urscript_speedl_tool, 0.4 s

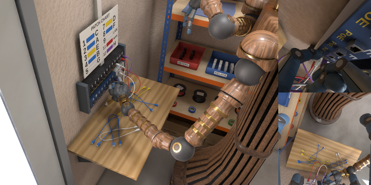R 384 662 1340, 13 97 -21, -71 -5 -70, 195, tips 0 -110 179, 109 0 179, 0 109 179, -109 0 179. L -103 1041 1280, -33 6 94, -92 -23 -30, 0, tips 0 -21 146, 22 0 179, 0 24 104, -22 0 179. Base. Camera 1254, 3 66 75, 100 -5 0

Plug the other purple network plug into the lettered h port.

speedl(in_tool([0.000, 0.000, 0.000, 0.00, 0.00, 0.00]), a=5) # right
rq_move(0) # right
set_thumb([0.000, 0.000, 0.000]) # right
set_index([0.000, 0.000, 0.000]) # right
set_middle([0.000, 0.000, 0.000]) # right
set_ring([0.000, 0.000, 0.000]) # right
speedl(in_tool([-0.001, -0.006, -0.005, 0.07, -0.09, -0.32]), a=5) # left
rq_move(255) # left
set_thumb([0.000, 0.000, 0.008]) # left
set_index([0.000, 0.000, 0.000]) # left
set_middle([0.000, 0.000, 0.000]) # left
set_ring([0.000, 0.000, 0.000]) # left
set_base([0.000, 0.000, 0.000])
